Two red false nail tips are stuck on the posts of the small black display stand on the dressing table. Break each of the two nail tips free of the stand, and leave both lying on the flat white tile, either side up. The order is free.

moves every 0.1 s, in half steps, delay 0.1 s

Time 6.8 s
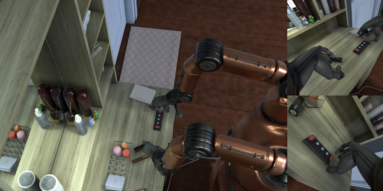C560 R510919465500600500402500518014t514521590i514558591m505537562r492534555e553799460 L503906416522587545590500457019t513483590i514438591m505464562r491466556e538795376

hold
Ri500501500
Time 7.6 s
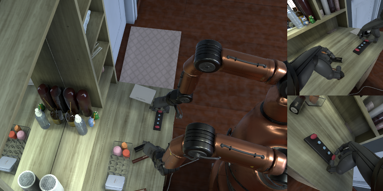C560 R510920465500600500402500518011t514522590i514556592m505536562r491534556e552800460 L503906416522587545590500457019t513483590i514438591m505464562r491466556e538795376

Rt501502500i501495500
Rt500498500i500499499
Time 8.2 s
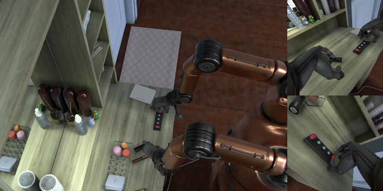C560 R510920465500600500402500518008t514523590i515552591m505536560r492534554e552800460 L503906416522587545590500457019t513483590i514438591m505464562r491466556e538795376

Rt500504499m500500497r500500498
Ri500495499r500500498
Rm500500498r500500498
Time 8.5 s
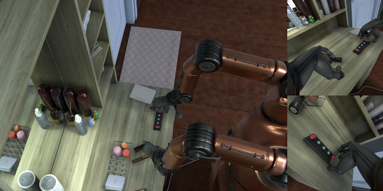C560 R510920465500600500402500518008t514524590i515552592m505537558r492534552e552800460 L503906416522587545590500457019t513483590i514438591m505464562r491466556e538795376

Rm500500498r500501498
R500502500
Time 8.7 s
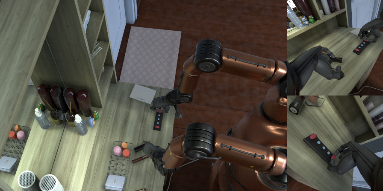C560 R510920465500600500402500518008t514524591i515552592m505537556r491535550e552800460 L503906416522587545590500457019t513483590i514438591m505464562r491466556e538795376

R500504500
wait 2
R500498500
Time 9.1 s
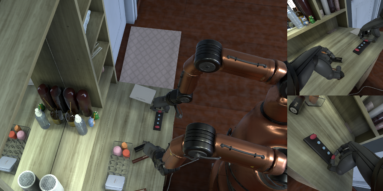C560 R510920465500600500402500518008t514524591i515552592m505537556r491535550e552800460 L503906416522587545590500457019t513483590i514438591m505464562r491466556e538795376

R500492500
R500486500t501504498i501495498
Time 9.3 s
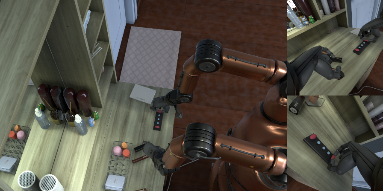C560 R510919465500600500402500518007t514524590i515551592m505537556r491535550e553799460 L503906416522587545590500457019t513483590i514438591m505464562r491466556e538795376

R502482499
R502488499
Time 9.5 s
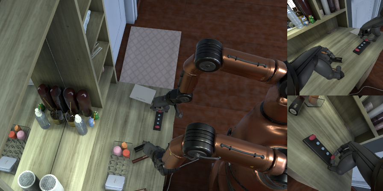C560 R510918465500600500402500518006t514525590i515551592m505536556r491535550e553798460 L502906416522587545590500457019t513483590i514438591m505464562r491466556e538795376

hold
R500498500
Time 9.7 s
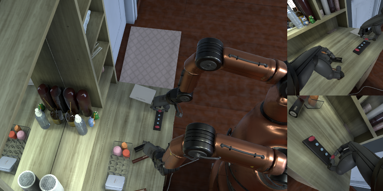C560 R510917465500600500402500518006t515525590i515551592m505536556r491535550e553797459 L503906416522587545590500457019t513483590i514438591m505464562r491466556e538795376

hold
hold
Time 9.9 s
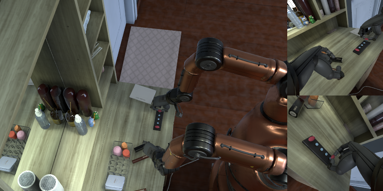C560 R510917465500600500402500518006t515525590i515551592m505536556r491535550e553797459 L503906416522587545590500457019t513483590i514438591m505464562r491466556e538795376

hold
R491494515500504500500
R479488531500508500500
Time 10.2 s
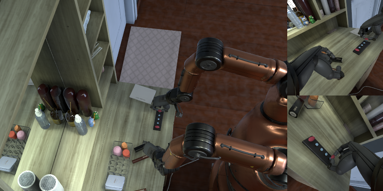C560 R510917465500600500402500518006t515525590i515551592m505536556r491535550e553797460 L503906416522587545590500457019t513483590i514438591m505464562r491466556e538795376

R471486544500510500500
R464490553500514500500
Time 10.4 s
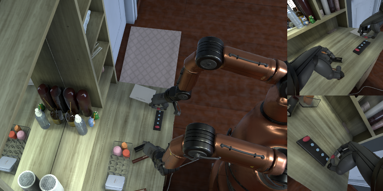C560 R507915469500600500402500521006t515525590i515551592m505536556r491535550e554796462 L503906416522587545590500457019t513483590i514438591m505464562r491466556e538795376

R457496564500516500500
R453502572500518500500
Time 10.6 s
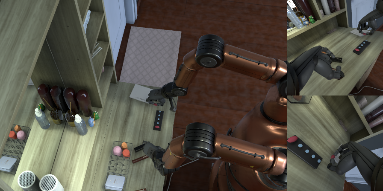C560 R503914476500600500404500527006t515525590i515551592m505536556r491535550e554798464 L503906416522587545590500457019t513483590i514438591m505464562r491466556e538795376

R455510568500518500500
R461514559500514500500
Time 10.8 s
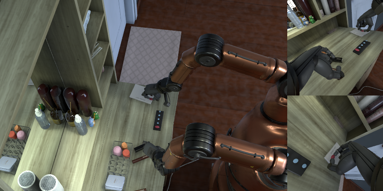C560 R497915483500600500406500533006t515525590i515551592m505536556r491535550e554801467 L503906416522587545590500457019t513483590i514438591m505464562r491466556e538795376

R469520545500508500500
R479522534
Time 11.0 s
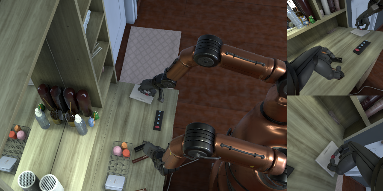C560 R493917489500600500407500537006t515525590i515551592m505536556r491535550e553806469 L503906416522587545590500457019t513483590i514438591m505464562r491466556e538795376

R488522519
R494520509
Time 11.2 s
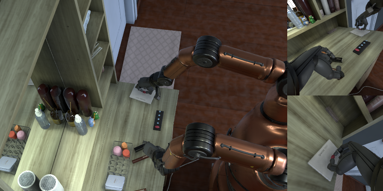C560 R491920493501600500408501538006t515525590i515551592m505536556r491535550e553809471 L503906416522587545590500457019t513483590i514438591m505464562r491466556e538795376

R497510502501500502500
hold
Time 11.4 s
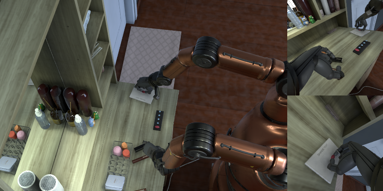C560 R491922493500600500407501538006t515525590i515551592m505536556r491535550e553811471 L503906416522587545590500457019t513483590i514438591m505464562r491466556e538795376

hold
hold
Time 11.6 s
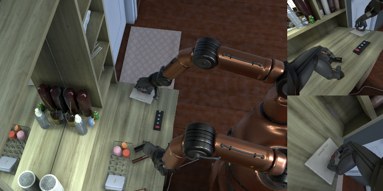C560 R491922493500600500407500538006t515525590i515551592m505536556r491535550e553811471 L503906416522587545590500457019t513483590i514438591m505464562r491466556e538795376

hold
R500500500t499502500i500497499
Rt500499500i500499500
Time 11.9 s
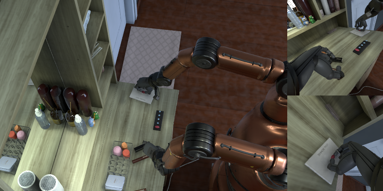C560 R491922493500600500407500538006t515525590i515551592m505536556r491535550e553811471 L503906416522587545590500457019t513483590i514438591m505464562r491466556e538795376

Rt500498500i500502500
Rt500495501i500505500
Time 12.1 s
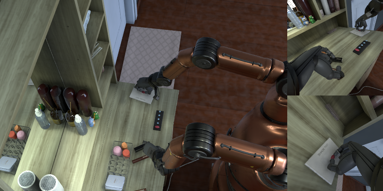C560 R491922493500600500407500538007t515524590i515551592m505536556r491535550e553811471 L503906416522587545590500457019t513483590i514438591m505464562r491466556e538795376

Rt499494501i499508500m500500502r500500501
Rt499496500i499507500m500500504r500499503
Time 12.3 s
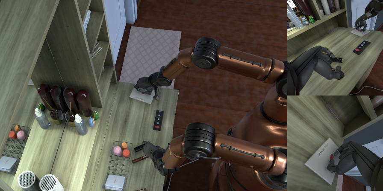C560 R491922493500600500407500538013t515521591i515555592m505536556r491535550e553811471 L503906416522587545590500457019t513483590i514438591m505464562r491466556e538795376

Rt499500499i499503499m500500505r500499504
Rm500500504r500499504
